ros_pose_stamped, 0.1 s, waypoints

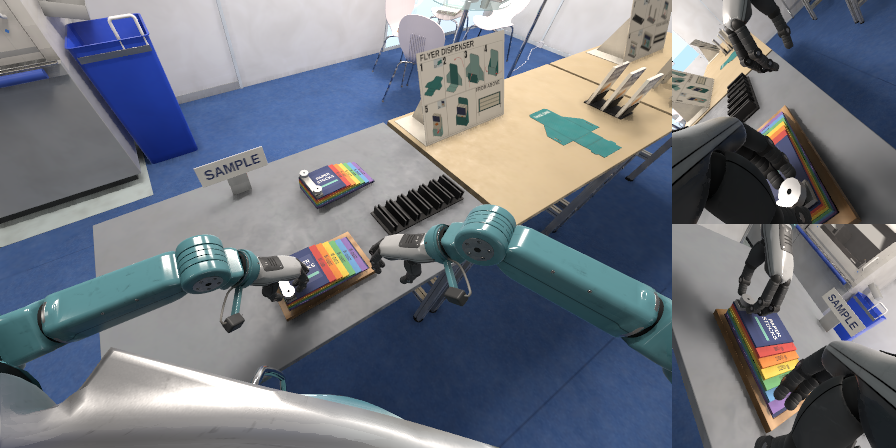R 393 -40 117, 0 0 -100, 32 95 0, 39, tips 15 20 124, 21 74 126, 4 74 125. L 324 168 78, -1 0 -100, -72 69 1, 30, tips 15 -24 124, 22 -69 125, 4 -69 125. Base. Camera 104 16 636, 60 13 -79, 21 -98 0
right_pose: {position: {x: 0.3934, y: -0.0397, z: 0.1172}, orientation: {x: -0.163, y: -0.987, z: -0.001, w: 0.003}}
right_gripper: {position: 0.0392}
right_thumb: {thumb_x: 0.0146, thumb_y: 0.0198, thumb_z: 0.1240}
right_index: {index_x: 0.0212, index_y: 0.0739, index_z: 0.1257}
right_middle: {middle_x: 0.0040, middle_y: 0.0739, middle_z: 0.1255}
left_pose: {position: {x: 0.3241, y: 0.1684, z: 0.0783}, orientation: {x: 0.391, y: -0.920, z: -0.001, w: 0.004}}
left_gripper: {position: 0.0297}
left_thumb: {thumb_x: 0.0150, thumb_y: -0.0245, thumb_z: 0.1240}
left_index: {index_x: 0.0216, index_y: -0.0692, index_z: 0.1251}
left_middle: {middle_x: 0.0045, middle_y: -0.0692, middle_z: 0.1246}
base: {forward: 0.0000, left: 0.0000, turn_left: 0.000}

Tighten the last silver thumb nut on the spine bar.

right_pose: {position: {x: 0.3937, y: -0.0404, z: 0.1179}, orientation: {x: -0.163, y: -0.987, z: -0.001, w: 0.002}}
right_gripper: {position: 0.0396}
right_thumb: {thumb_x: 0.0146, thumb_y: 0.0197, thumb_z: 0.1240}
right_middle: {middle_x: 0.0041, middle_y: 0.0747, middle_z: 0.1258}
left_pose: {position: {x: 0.3249, y: 0.1683, z: 0.0794}, orientation: {x: 0.528, y: -0.849, z: 0.000, w: 0.000}}
left_gripper: {position: 0.0298}
left_thumb: {thumb_x: 0.0149, thumb_y: -0.0259, thumb_z: 0.1240}
left_index: {index_x: 0.0211, index_y: -0.0677, index_z: 0.1251}
left_middle: {middle_x: 0.0045, middle_y: -0.0677, middle_z: 0.1246}
base: {forward: 0.0001, left: -0.0001, turn_left: 0.000}
